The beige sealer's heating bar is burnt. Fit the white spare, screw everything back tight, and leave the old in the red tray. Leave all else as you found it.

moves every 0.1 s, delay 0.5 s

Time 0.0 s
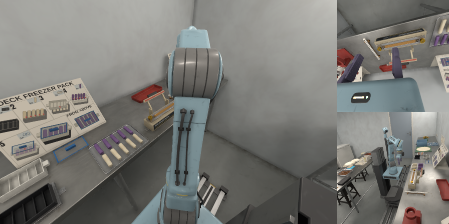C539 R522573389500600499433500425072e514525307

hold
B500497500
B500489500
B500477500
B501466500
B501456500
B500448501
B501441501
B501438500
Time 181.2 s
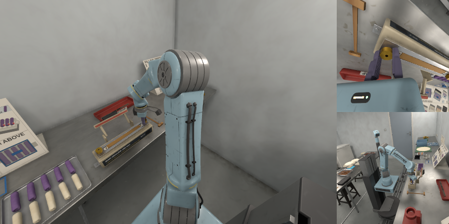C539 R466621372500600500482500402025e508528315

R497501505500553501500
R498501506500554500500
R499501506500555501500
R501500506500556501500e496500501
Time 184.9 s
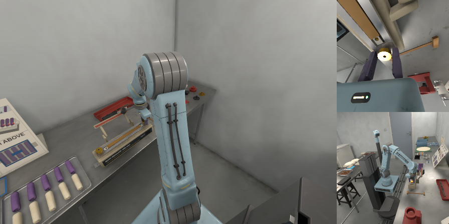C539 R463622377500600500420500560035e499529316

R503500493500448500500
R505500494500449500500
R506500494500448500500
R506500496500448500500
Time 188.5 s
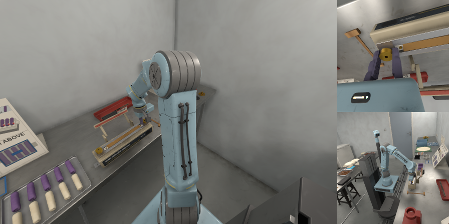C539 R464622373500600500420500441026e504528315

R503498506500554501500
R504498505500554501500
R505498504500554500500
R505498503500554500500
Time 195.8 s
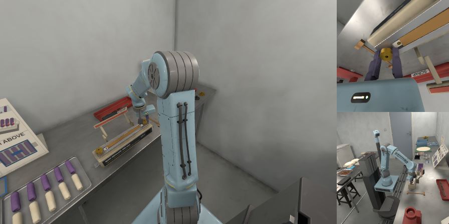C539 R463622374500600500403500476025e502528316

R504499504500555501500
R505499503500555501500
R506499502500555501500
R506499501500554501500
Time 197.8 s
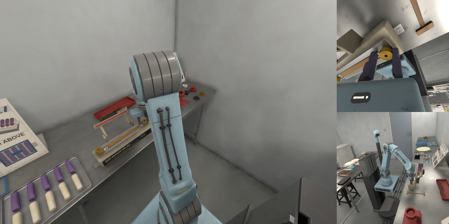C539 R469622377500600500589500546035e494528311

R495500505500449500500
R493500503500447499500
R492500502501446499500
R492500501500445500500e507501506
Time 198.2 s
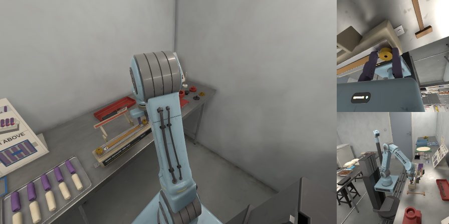C539 R469622378500600500576500564035e495528312

R493500499500446500500e508501506
R493500497500447500500
R493500495500447499500
R494501495500445499500
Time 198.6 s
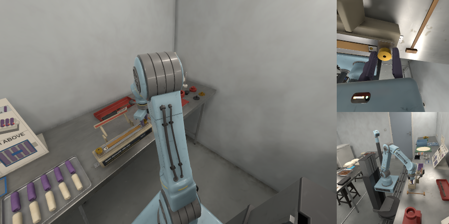C539 R466622379500600501497499600035e496528314

R495501494500446500500
R497500492500446500500
R499499492500446500500
R500500492500446499500e510499500
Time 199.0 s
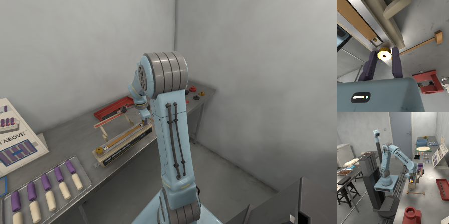C539 R464622378500600500433500574035e498529316

R501501493500447499500
R503500493500447500500
R504500493500449500500
R506500494500449500500
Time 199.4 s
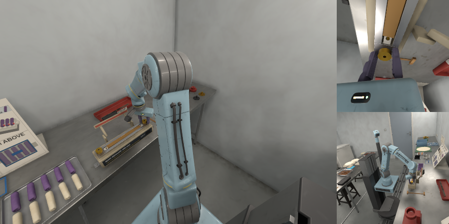C539 R462622375500600500400500502035e501528316

R506500496500448500500
R507500497500448500500
R507500499500448499500e512501502
R508500500500449500500
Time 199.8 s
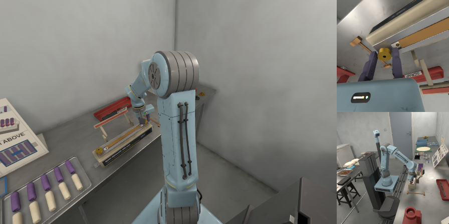C539 R463622372500600500428500430035e505528316

R508501502500449500500
R507501503500448500500
R506500504500448500500
R505500505500452500500
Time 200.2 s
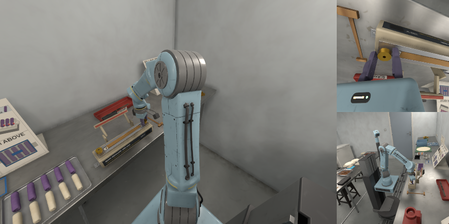C539 R466622371500600500498500400035e509528316

R501500505500462500500e511505511
R499500505499473500465
R499500503500487500500
R499500500500496500500
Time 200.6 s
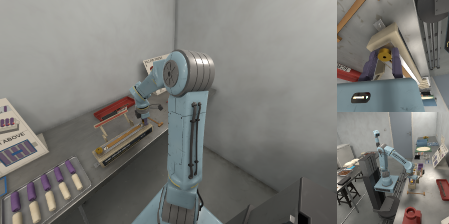C539 R469622372500600500569500427035e514528317

hold
hold
hold
R500500499500506500500
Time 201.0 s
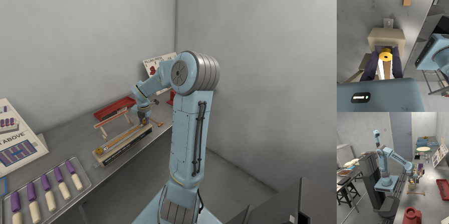C539 R470622374500600500592500462027e517530321

R499500497500521500500
R498500496500535500500
R497500496500545500500
R495500496500551500500
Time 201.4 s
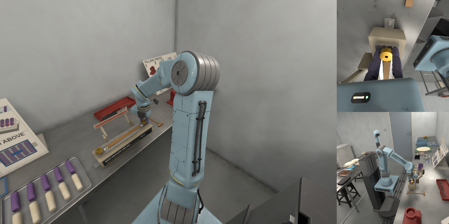C539 R469622374500600500592500462026e517530321

R495500497500552500500
R494500498500552500500
R494500499500553500500
R494500500500552500500
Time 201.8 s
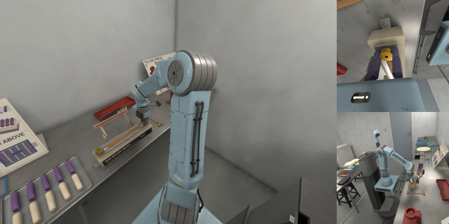C539 R468622372500600500558500419026e514529318

R494500501500552500500
R494499503500553500500
R495499504500552500500e494501501
R496499505501553500500e495501501
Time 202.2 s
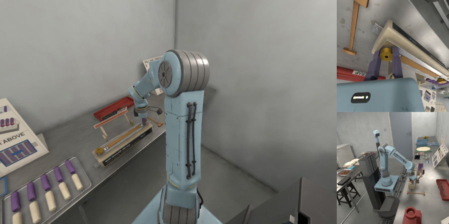C539 R466622372500600499485499401026e508528316

R497499505501553500500
R498499506500554500500
R499499506500553501500
R500499507500555501500
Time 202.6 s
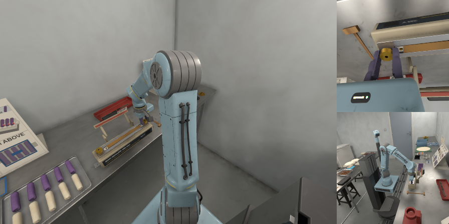C539 R464622373500600499426500433026e505528316

R501499507500556501500
R503499506500555501500
R504499505500555500500
R505499505500556500500
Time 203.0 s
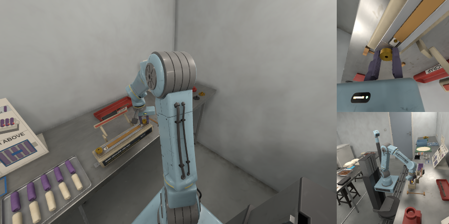C539 R463622375500600500400500504026e501528316

R506499503500555500500
R506499502500555500500
R506499501500555501500
R506499500500555501500
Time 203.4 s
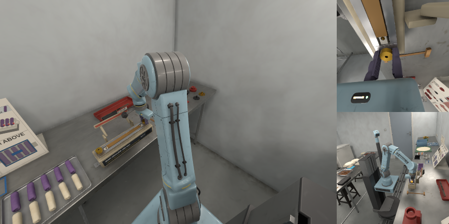C539 R464622377500600500435500576026e498529315

R506499498500555500500e499498495
R506499497500555500500
R505499497500548500500
R503499497500538501510
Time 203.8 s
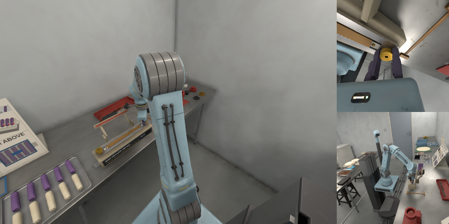C539 R467622378500600500521500598026e496528314

R502499498500524501500
R501499499500510500500
hold
hold
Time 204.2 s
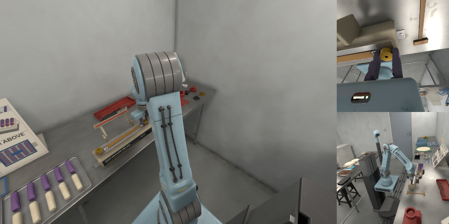C539 R469623377500600500577500564026e494528312

hold
R500501502500485500500
R500500505500468500500
R498500506500456499500
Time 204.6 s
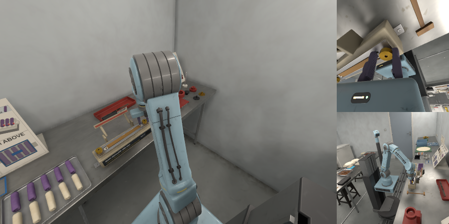C539 R469622377500600500589500546036e494527311

R495500505500450499500
R493500503500446500500
R492500502500445500500e507501507
R492500501500446500500
R492500499500446499500
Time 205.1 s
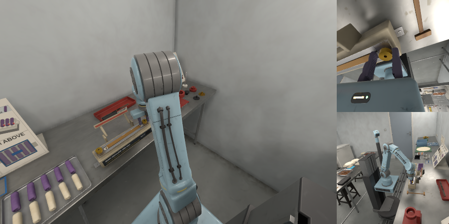C539 R469622378500600500563500577036e495528312

R493500497500446499500
R493500496500446500500
R494501495500446500500
R496501493500446500500
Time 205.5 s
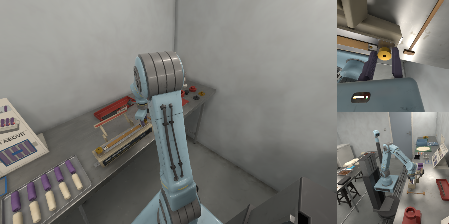C539 R466622379500600500498500600036e497529315

R497500492500446499500
R499500492500445499500e510499500
R500500492500446500500
R502500493500447500500
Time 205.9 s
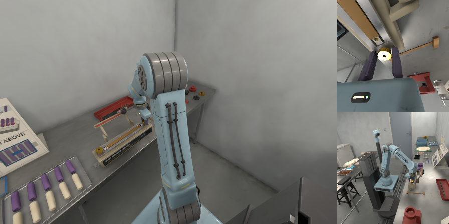C539 R463622378500600500419500559036e499529316

R502500493500448500500
R504500494500448500500
R506500495500448500500
R506500495500448499500
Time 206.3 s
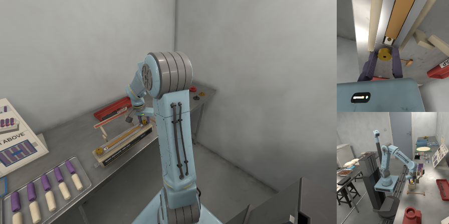C539 R462622374500600500402500482036e502528316

R506500497500449499500e511500501
R507500498500448500500e513501502
R508501500500449500500e512501503
R508501501500448500500
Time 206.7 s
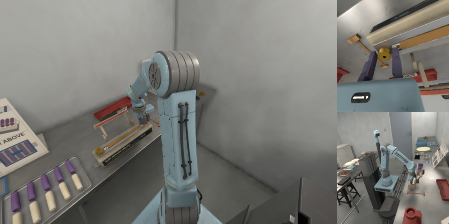C539 R464622372500600500443499418036e506528315

R507500503499447500500
R506500504499448500500
R504500506500452500500
R502500506500461500500
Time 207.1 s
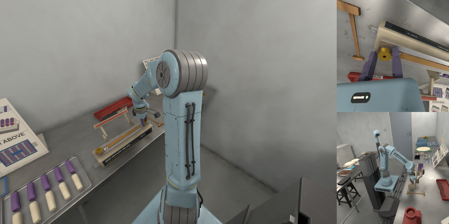C539 R467622371500600500516500401036e510528316

R500500505500473500464
R499500502500487500500
hold
hold
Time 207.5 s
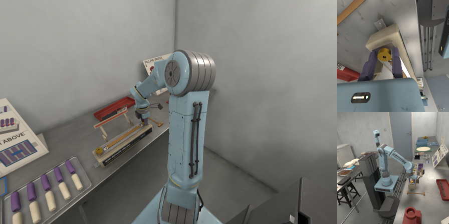C539 R470622372500600500580500440036e515529319

hold
hold
R499500499500506500500
R499500498500520500500
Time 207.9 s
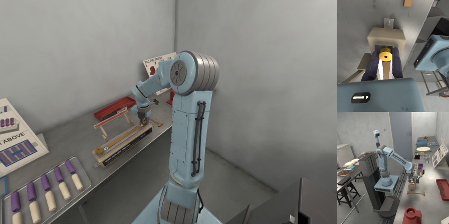C539 R470622374500600500592500461027e516530321

R498500497500535500500
R496500496500546500500
R495500496500551500500e490497494
R495500497500552500500e491498495
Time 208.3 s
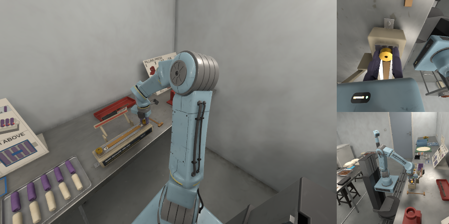C539 R469622374500600500591500459027e516530320

R495500498500552500500e490498495
R494500499500552500500e490498495
R494499500500553500500e490499497
R494499501500553500500
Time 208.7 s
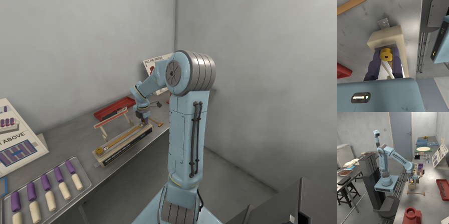C539 R468622372500600500558500419025e512529318

R495499502500554500500
R495499503500554500500
R496499504500553500500
R497499505500554500500
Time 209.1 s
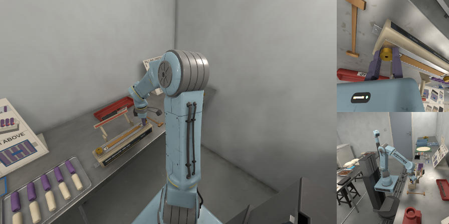C539 R466622372500600499477499403025e508528316

R498499506500553500500
R499499506500554500500
R500499506501555500500
R501498506501555500500
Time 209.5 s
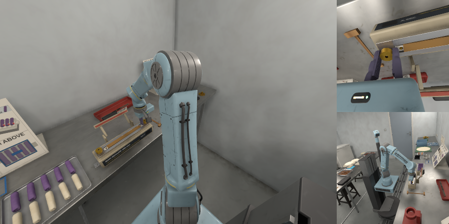C539 R464622373500600500414500448025e504528316

R502498506500557501500
R504498505500557501500e497500500
R505499504500556500500
R506499503500555500500
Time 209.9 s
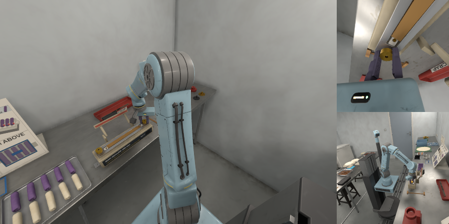C539 R463623375500600500401500514025e500528316

R506500502500555501500
R506500501500556501500
R507500499500556501500
R506500498500555500500
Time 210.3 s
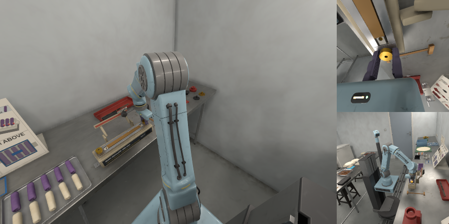C539 R465622378500600500452500588026e498529315

R506500497500555500500
R504500496500548501500
R503500496500539501507
R501500498500524500500
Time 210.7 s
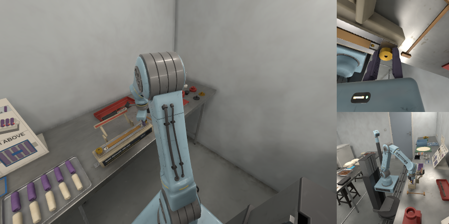C539 R467622378500600500530500595026e495528314

R500500500500510500500
R500500500
hold
hold
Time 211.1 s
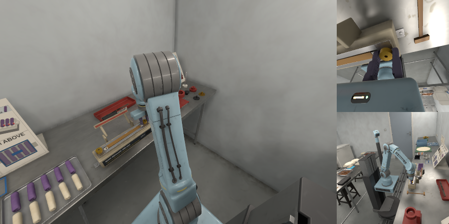C539 R469622377500600500581500558027e494528311

R501495500
R503488501
R504476499
R505465496500500500537
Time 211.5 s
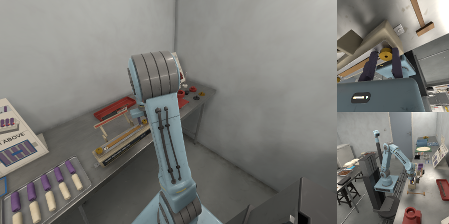C539 R469622377500600500589500546035e493528311

R509458490
R514457486
R516457484
R514461486
R510472489
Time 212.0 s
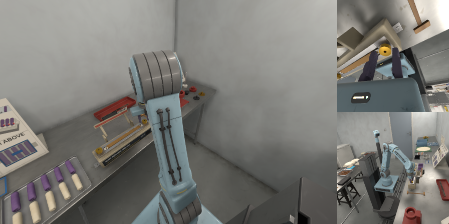C539 R471615376500600500589500546035e497526306

R506483493
R503492497
hold
hold
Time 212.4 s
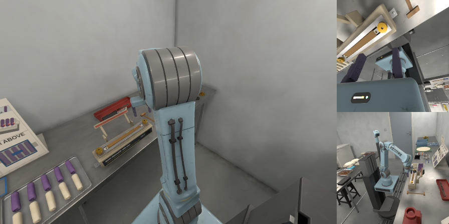C539 R477594370500600501589500546072e504522294

hold
hold
hold
hold
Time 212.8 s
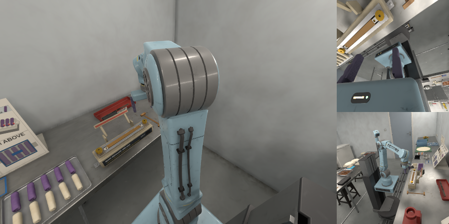C539 R479590368500600500589500546072e506522292

hold
hold
hold
hold
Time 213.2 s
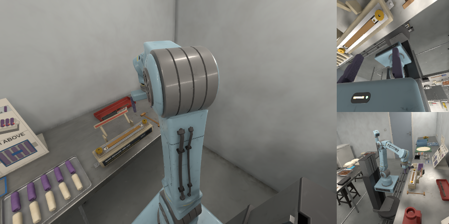C539 R479590368500600500589500546072e506522292

hold
hold
hold
hold
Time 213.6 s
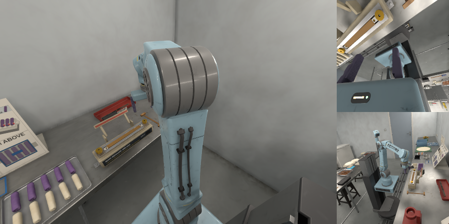C539 R479590368500600500589500546072e506522292

done
